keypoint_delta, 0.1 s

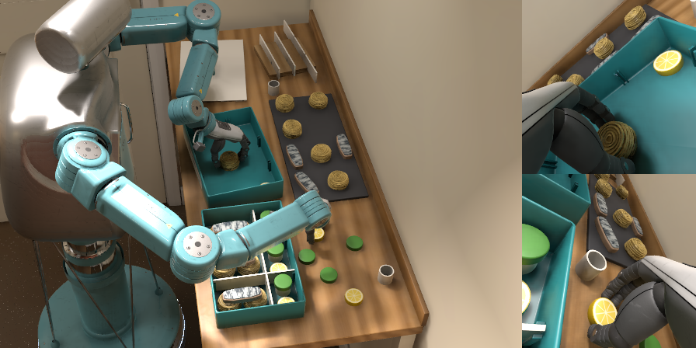R 135 1372 1148, 0 100 0, 36 0 93, 37, tips 15 22 124, 21 73 125, 4 74 125. L -79 1358 1388, 0 100 0, -91 0 -41, 53, tips 15 -11 125, 21 -79 126, 4 -79 126. Base. Camera 1386, 0 71 70, 100 0 0

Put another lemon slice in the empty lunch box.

R500500500506500515494500485t500508498i500493499m500498500 L501479501488500495512500505t500507500i500491500m500491500
